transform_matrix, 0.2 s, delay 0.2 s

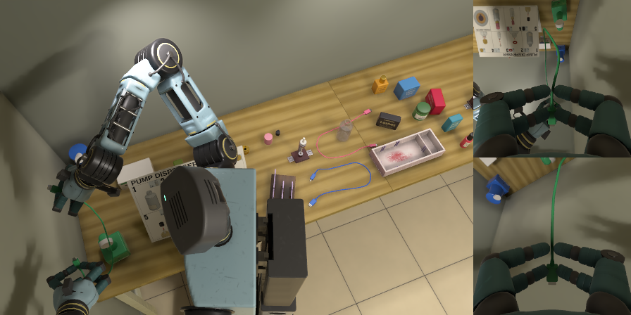R 438 -103 527, 66 1 -75, 4 100 5, 4, tips 19 -10 109, 19 10 109, -19 13 110, -19 -13 110. L 360 78 527, 24 -74 -62, 95 31 0, 3, tips 19 10 109, 19 -10 109, -19 -11 109, -19 11 109. Base. Camera -25 280 1472, 4 -46 -89, -100 -2 -3
right matrix: -0.747 0.044 0.663 0.438 0.064 0.998 0.006 -0.103 -0.661 0.047 -0.749 0.527; gripper: 0.004; thumb: 0.019 -0.010 0.109; index: 0.019 0.010 0.109; middle: -0.019 0.013 0.110; ring: -0.019 -0.013 0.110
left matrix: -0.197 0.950 0.241 0.360 0.593 0.311 -0.743 0.078 -0.781 -0.003 -0.625 0.527; gripper: 0.003; thumb: 0.019 0.010 0.109; index: 0.019 -0.010 0.109; middle: -0.019 -0.011 0.109; ring: -0.019 0.011 0.109
base: 0.000 0.000 0.000

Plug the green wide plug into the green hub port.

right matrix: -0.788 0.367 0.495 0.449 0.382 0.921 -0.075 -0.152 -0.483 0.130 -0.866 0.420; index: 0.019 0.009 0.109; middle: -0.019 -0.011 0.085; ring: -0.019 0.011 0.085
left matrix: -0.160 0.967 0.199 0.386 0.606 0.255 -0.753 0.015 -0.779 0.000 -0.627 0.425; thumb: 0.019 0.009 0.109; index: 0.019 -0.009 0.109; middle: -0.019 0.011 0.087; ring: -0.019 -0.011 0.086
